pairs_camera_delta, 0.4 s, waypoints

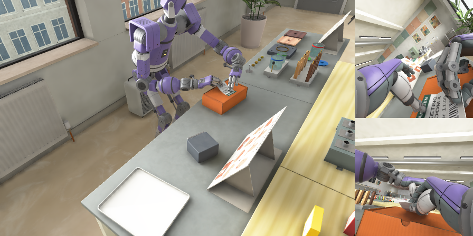R 272 -214 1556, 92 28 27, 37 -38 -85, 0, tips 14 41 124, 23 52 124, 6 52 124, -10 43 55. L 321 -170 1476, -13 99 9, 26 -6 96, 87, tips 16 3 125, 23 -99 125, 7 -99 125, -10 -40 66. Base. Camera 925, -3 -78 -62

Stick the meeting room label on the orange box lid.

R: position x=+1 y=-2 z=-2 grip=+1 thumb thumb_x=+0 thumb_y=-1 thumb_z=+0 index index_x=+0 index_y=+1 index_z=+0 middle middle_x=+0 middle_y=+1 middle_z=+0 ring ring_x=+0 ring_y=+0 ring_z=+0 | L: position x=-1 y=+5 z=+3 rotation rx=-0.3 ry=+0.0 rz=+0.2 grip=+3 thumb thumb_x=-1 thumb_y=+3 thumb_z=-1 index index_x=+0 index_y=+1 index_z=+0 middle middle_x=+0 middle_y=+0 middle_z=+0 ring ring_x=+0 ring_y=+0 ring_z=-1 | base forward=+0 left=+0 turn_left=+0.0
